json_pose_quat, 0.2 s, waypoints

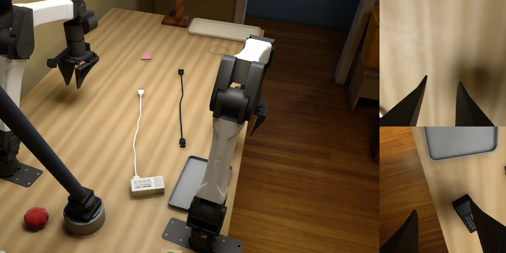R 383 -289 112, -5 8 -100, -11 99 8, 75. L 386 285 103, -8 -6 -100, 10 99 -7, 44. Camera -470 -425 833, 72 24 -65, 36 -93 5
{"right": {"position": [0.383, -0.289, 0.112], "rotation": [0.025, 0.057, -0.997, -0.041], "gripper": 0.075}, "left": {"position": [0.386, 0.285, 0.103], "rotation": [0.037, -0.051, -0.998, 0.033], "gripper": 0.044}}

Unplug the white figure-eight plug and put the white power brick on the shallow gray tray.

{"right": {"position": [0.369, -0.278, 0.111], "rotation": [0.010, 0.127, -0.990, -0.062]}, "left": {"position": [0.374, 0.271, 0.105], "rotation": [0.024, -0.113, -0.991, 0.070]}}
